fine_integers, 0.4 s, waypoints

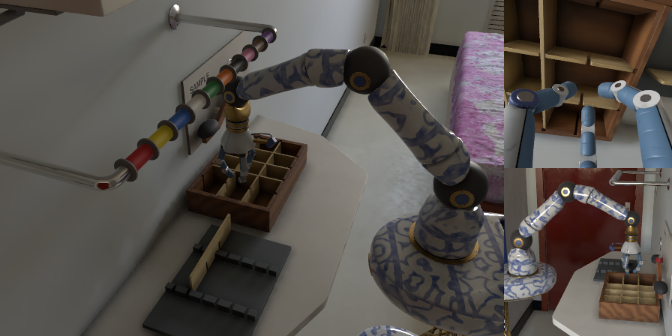R 581 -154 117, 1 -1 -100, 58 82 0, 29, tips 0 -24 146, 19 12 146, -19 11 147. Base. Camera 413 858 873, 10 -81 -58, -99 -12 -1
58063,-15379,11705,9483,29874,-83,2938,0,-2370,14613,1880,1157,14610,-1915,1142,14650,0,0,0

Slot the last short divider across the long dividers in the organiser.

59654,-6864,11659,15963,26951,13,2955,0,-2383,14619,1907,1175,14608,-1980,1158,14647,-18,14,0
